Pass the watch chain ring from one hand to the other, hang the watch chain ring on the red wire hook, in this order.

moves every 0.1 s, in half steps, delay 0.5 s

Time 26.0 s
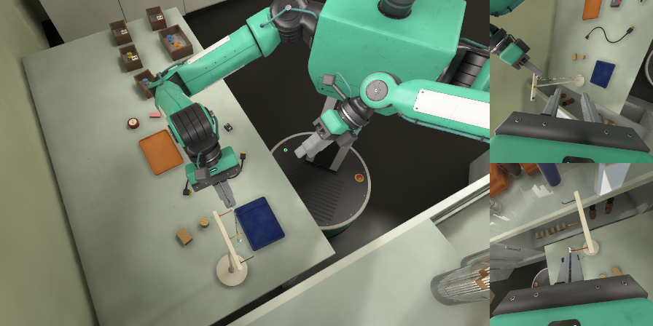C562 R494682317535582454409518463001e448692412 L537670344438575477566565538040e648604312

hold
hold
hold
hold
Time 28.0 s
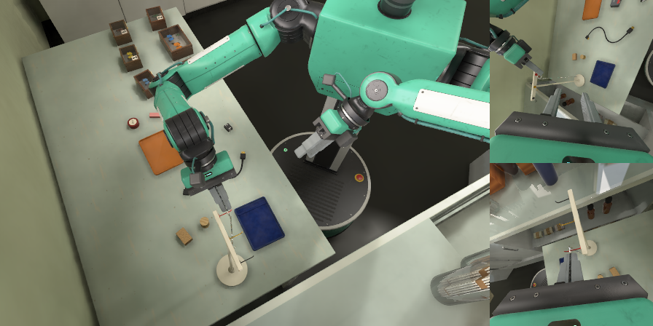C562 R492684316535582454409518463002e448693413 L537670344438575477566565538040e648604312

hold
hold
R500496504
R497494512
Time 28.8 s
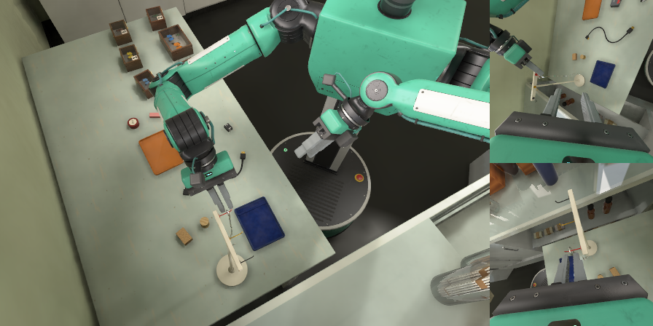C562 R492684316535582454409518463009e448693413 L537670344438575477566565538040e648604312

R527450573500500500500
R528454565
R522464552
R514476534
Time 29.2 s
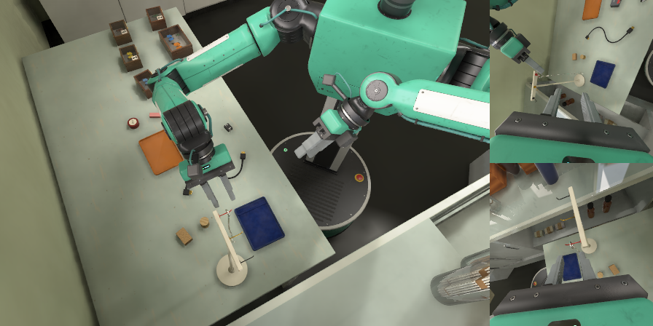C562 R491681322535581453409518463049e445691418 L537670344438575477566565538040e648604312

R510486519
hold
hold
R504498501
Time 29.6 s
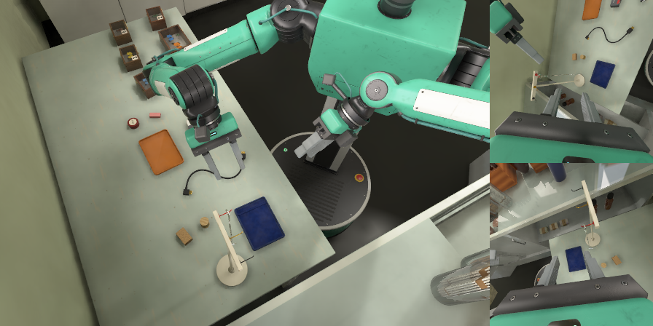C562 R496671337534581453409517463049e442687424 L537670344438575477566565538040e648604312

hold
hold
hold
hold
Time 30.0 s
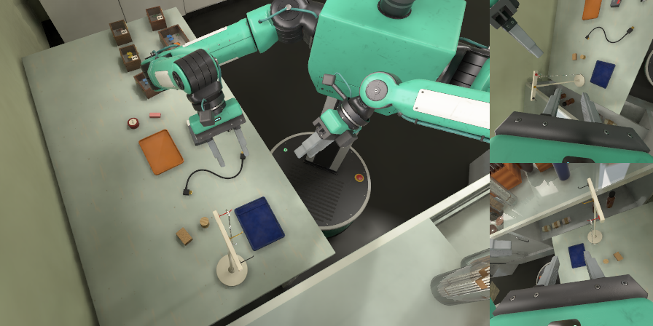C562 R497669340535581453409518463049e442686425 L537670344438575477566565538040e648604312

hold
hold
hold
hold
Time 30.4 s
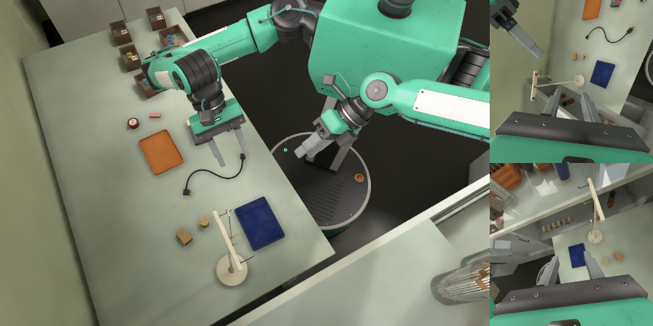C562 R497669340535581454409518463049e442686425 L537670344438575477566565538040e648604312

hold
hold
hold
hold
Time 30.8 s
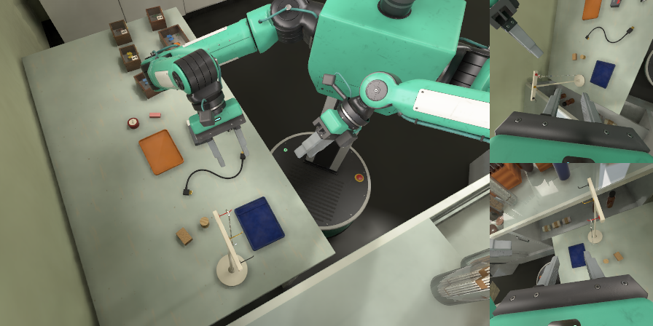C562 R497669340535581454409518463049e442686425 L537670344438575477566565538040e648604312

hold
hold
hold
hold
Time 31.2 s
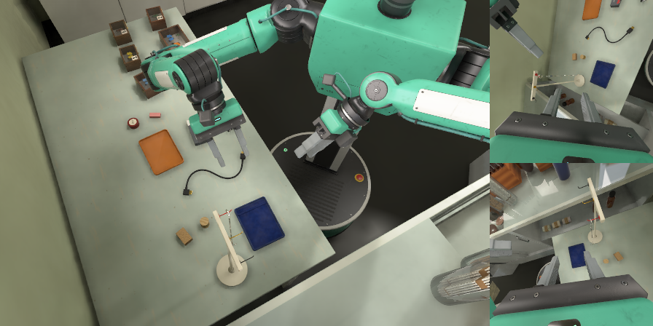C562 R497669340535581454409518463049e442686425 L537670344438575477566565538040e648604312

hold
hold
hold
hold
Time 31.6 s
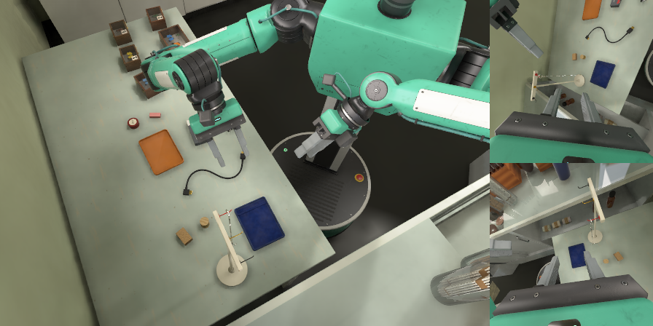C562 R497669340535581454409518463049e442686425 L537670344438575477566565538040e648604312

hold
hold
hold
hold
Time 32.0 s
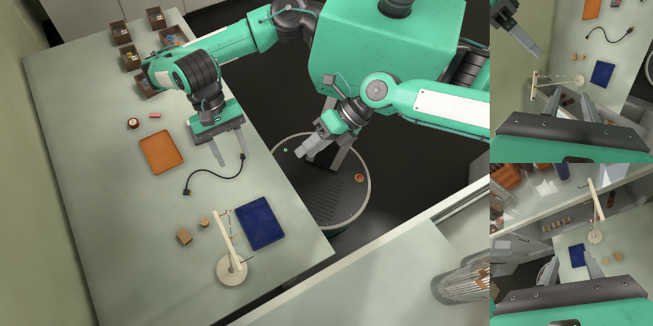C562 R497669340535581454409518463049e442686425 L537670344438575477566565538040e648604312

hold
hold
hold
hold
